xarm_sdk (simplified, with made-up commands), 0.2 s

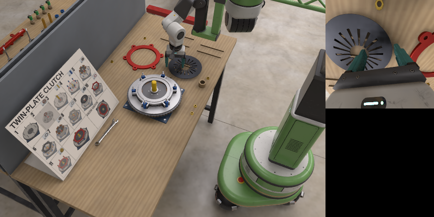R 637 -60 21, 1 1 -100, 94 34 1, 78. Base. Camera 165 1132 1250, 26 -56 -79, -91 -42 0
arm.set_servo_cartesian([636.7, -60.0, 20.7, 179.6, -0.2, 110.1])
arm.set_gripper_position(709)
base.move(0.0, 0.0, 0.0)

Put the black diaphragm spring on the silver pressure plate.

arm.set_gripper_position(371)
base.move(0.0, -0.1, 0.0)
